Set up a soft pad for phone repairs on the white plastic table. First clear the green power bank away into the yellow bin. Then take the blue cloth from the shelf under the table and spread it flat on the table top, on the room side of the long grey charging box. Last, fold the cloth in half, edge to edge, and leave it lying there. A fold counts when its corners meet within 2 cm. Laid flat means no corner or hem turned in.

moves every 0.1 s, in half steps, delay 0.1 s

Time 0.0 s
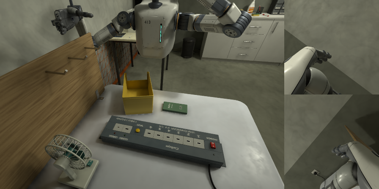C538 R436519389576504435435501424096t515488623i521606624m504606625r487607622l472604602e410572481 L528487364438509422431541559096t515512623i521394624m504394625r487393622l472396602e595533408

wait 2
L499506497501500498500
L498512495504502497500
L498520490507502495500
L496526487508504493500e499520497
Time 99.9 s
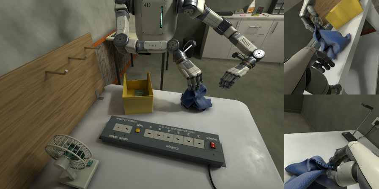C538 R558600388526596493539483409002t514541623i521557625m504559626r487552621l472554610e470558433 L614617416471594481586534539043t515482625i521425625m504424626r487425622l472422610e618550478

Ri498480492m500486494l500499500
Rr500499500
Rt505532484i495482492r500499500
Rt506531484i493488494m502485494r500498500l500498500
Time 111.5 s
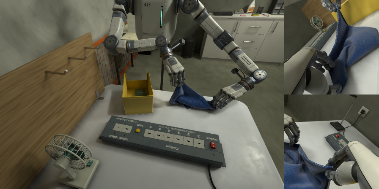C538 R540600396521597491527486405000t513539624i521554625m504554626r487548622l473550610e456561437 L594626386461592492585539534043t515482625i521425625m504424626r487425622l472422610e608561446

L498510490499502488500t500494499i500503500m500503499
L495510479499502479500t499496500i500504500m500504500r500503500l500503500
L493508474500502478500t499492499i500504500m500502500r500502500l500502500
L493506474500502478500t499502500i500500501r500501500l500501500
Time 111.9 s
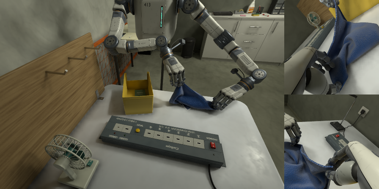C538 R540600396521597491527486405000t513539624i521554625m504554626r487548622l473550610e456561437 L593627383472596492590529533033t516476624i521428625m504427625r487429622l472427610e609560446

L494506472498502477500t499496500i500503500m500502500r500504500l500504500
L495506475497502480500t500485496i500509498m500505499
L496506485497500487500t501476492i499514496m500508498
Lt501482494m500507498r500503500l500503500
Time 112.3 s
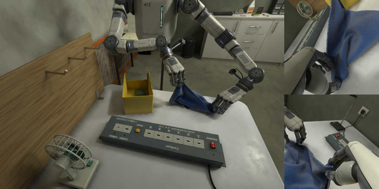C538 R540600396521597491527486405000t513539624i521554625m504554626r487548622l473550610e456561437 L593628379485599492593516532024t516469623i521432625m505430625r487432622l472430610e610559445

L502500501500500500500t500497500i500504500m500504500r500504500l500504500
Lt499505503i500500501m500501501r500504500l500504500
L500500500t499507503i500500501r500504500l500504500
Lt500506503r500503500l500503500
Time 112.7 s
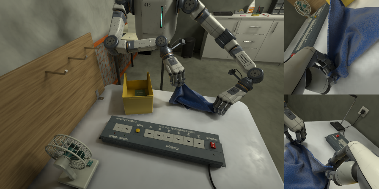C538 R540600396521597491527486405000t513539624i521554625m504554626r487548622l473550610e456561437 L593628378487599492594515532006t516458620i521438624m505436624r487436622l472434610e610559445

Lt500505502i500499501l500503500
Lt500505502r500502500
Lm500500501
Lt500504501l500501500
Lr500501500
Lm500501500
hold
R501502498t502508498i500497499m500497499 L500502500t500499500i500502500m500502500
R503502499t503515495i499493498m500495498 L498502499t500495499i500503499m500502499
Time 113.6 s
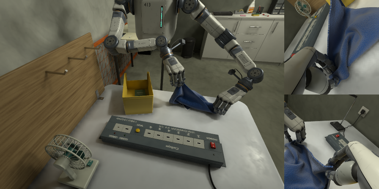C538 R540600396521597491527486405000t513539624i521554625m504554626r487548622l473550610e456561437 L593628378487599492594515532014t515465623i520437625m505436625r487441622l473439610e610559445

R505504498t504521492i499490496m501494497 L496504498t501490497i500506498m500503499l500501500
R507504499t504521492i499489496m501494497r500499500 L494504499t502486495i500508497m500505498r500501500
R507504499l500499500 L494504499
R505504498m500493497 L495502497i500506498l500501500
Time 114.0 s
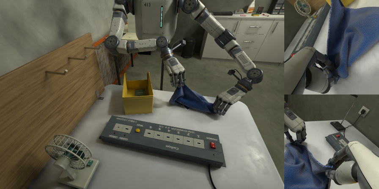C538 R542601396521597491527486405000t514541624i521553626m504553626r487548622l473550610e458561437 L592629378487599492594515532002t516458621i521441624m505440624r487441622l473440610e609560445

R505504498t503521492 L495502497t501491497r500501500
R505504498 L496502498i500507499
R505504498t503521491i499488495 L496500500t501490497m500502500r500501500l500501500
R505502498 Lt501490496i500508498m500503500r500501500
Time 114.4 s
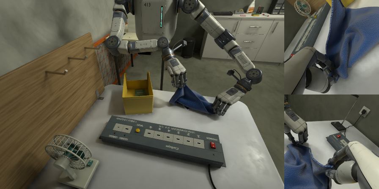C538 R542602395521597491527486405000t514541624i522554626m504553626r487547622l473549610e459561437 L591629377487599492594515532002t516457621i521441624m505441624r487442622l473440610e609560445

R505502498 L500502500i500508497r500502500l500502500
R505504498 Lt501488495i499509497m500504499r500502500l500502500
R504504500
Rm501493497 Lr500501500
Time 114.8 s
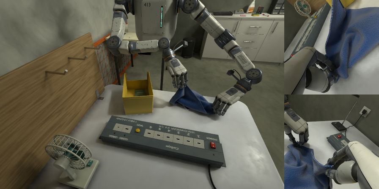C538 R544602395521597491527486405000t514542624i523553626m503553626r487547622l473549610e460562437 L591628377487599492594515532001t516457622i521441625m504442624r487444622l473442610e609560445

Ll500501500
Lr500501500
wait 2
R501494498 L500496500
R501486498e500480496 L500488500e500486500
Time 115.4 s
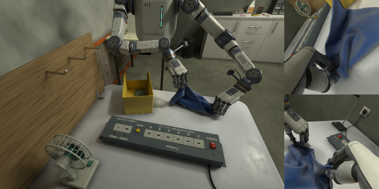C538 R544602395521597491527486405000t515541624i523553626m504553626r487547622l473549610e460562437 L591628377487599492594515532001t516458622i520441625m504443624r487446622l473444610e609560445

R500474500e500468496 L500476500e499472497
R500464500e500462500 L500464500i500510497e499462497
R500458500e500460500 L500456500e500458500
R500450500e501454498 L500448500e504454502
